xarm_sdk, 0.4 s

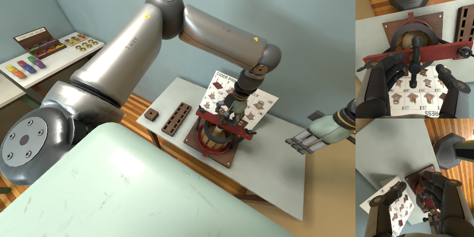R 500 -270 370, -1 1 -100, -93 38 1, 36, tips 0 -27 145, 23 26 147, 0 26 146, -23 26 146. L 519 -3 303, 1 -1 -100, 23 97 -1, 69, tips 0 57 145, 23 -29 147, 0 -30 147, -23 -30 147. Base. Camera 115 35 801, 45 28 -85, 52 -85 0
right.set_servo_cartesian([500.5, -270.4, 370.5, 179.6, 0.2, -112.2])
right.set_gripper_position(240)
right.move_thumb(0.0, -27.5, 144.7)
right.move_index(23.0, 26.1, 146.5)
right.move_middle(0.0, 25.8, 146.3)
right.move_ring(-23.0, 26.4, 146.4)
left.set_servo_cartesian([518.9, -3.3, 303.1, -179.5, 0.5, 166.6])
left.set_gripper_position(464)
left.move_thumb(0.0, 56.7, 144.6)
left.move_index(23.0, -29.2, 146.7)
left.move_middle(0.0, -29.8, 146.7)
left.move_ring(-23.0, -29.7, 146.9)
base.move(0.0, 0.0, 0.0)

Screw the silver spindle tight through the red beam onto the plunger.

right.set_servo_cartesian([500.4, -270.3, 370.5, 179.6, 0.2, -112.2])
right.set_gripper_position(238)
right.move_thumb(0.0, -27.8, 144.8)
right.move_middle(0.0, 25.7, 146.3)
right.move_ring(-23.0, 27.0, 146.4)
left.set_servo_cartesian([519.1, -3.2, 303.1, -179.5, 0.5, 166.6])
left.set_gripper_position(412)
left.move_thumb(0.0, 56.3, 144.6)
left.move_index(23.0, -21.3, 146.6)
left.move_middle(0.0, -21.9, 146.7)
left.move_ring(-23.0, -20.4, 146.9)
base.move(-0.2, 0.0, 0.0)
